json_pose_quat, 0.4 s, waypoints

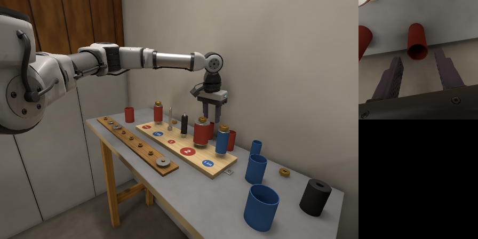R 790 -209 97, 16 -6 -98, 35 94 0, 45. Base. Camera 137 -335 327, 86 36 -35, 40 -92 4
{"arm": {"position": [0.790, -0.209, 0.097], "rotation": [0.086, 0.176, 0.980, -0.015], "gripper": 0.045}, "base": [0.000, 0.000, 0.000]}

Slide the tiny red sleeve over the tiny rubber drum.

{"arm": {"position": [0.789, -0.209, 0.059], "rotation": [0.089, 0.173, 0.981, -0.017]}}
